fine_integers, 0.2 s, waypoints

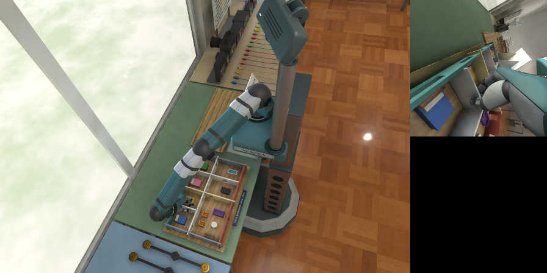R 290 454 852, -46 -2 -89, 6 -100 -1, 0, tips 15 39 124, 21 55 126, 5 55 125. Base. Camera -114 826 2203, 29 -50 -82, -93 -34 -12
29014,45357,85155,30503,986,-7384,28,1545,3937,12406,2105,5470,12595,455,5460,12481,0,0,0

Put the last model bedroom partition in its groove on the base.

28981,45247,84935,30518,981,-7383,0,1869,6173,11428,2044,4098,12031,416,4741,12126,-9,0,5
